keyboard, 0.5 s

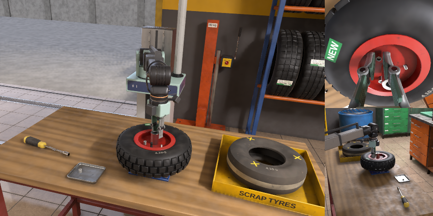R 5 460 839, 0 100 0, 71 0 -71, 14. Base. Camera 586, 2 39 92, 100 -5 0

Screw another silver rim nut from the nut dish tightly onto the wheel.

> a1 x14
